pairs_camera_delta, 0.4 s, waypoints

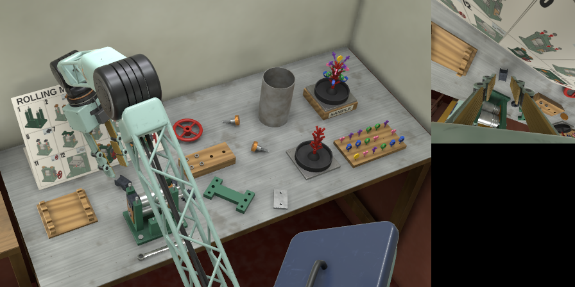R -307 65 1990, 30 81 51, 60 -57 56, 46. Base. Camera 1611, 4 -67 -74

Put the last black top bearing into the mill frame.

position x=+5 y=+30 z=+23 rotation rx=+0.0 ry=-0.3 rz=-0.4 | base forward=+0 left=+0 turn_left=+0.0
